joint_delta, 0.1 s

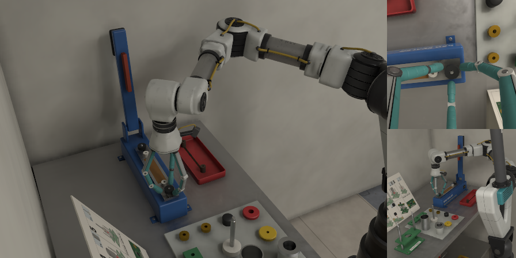R joints 108 54 -100 104 97 -87 -4, 610 -279 101, 0 0 -100, 59 80 0, 34, tips 0 -24 199, 20 12 199, -20 11 200. Torso joints 268. Base. Camera 916 564 918, -34 -75 -57, -91 42 -1

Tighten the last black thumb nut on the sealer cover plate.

R487501515499494492153501t500500500i499500500 B500500500
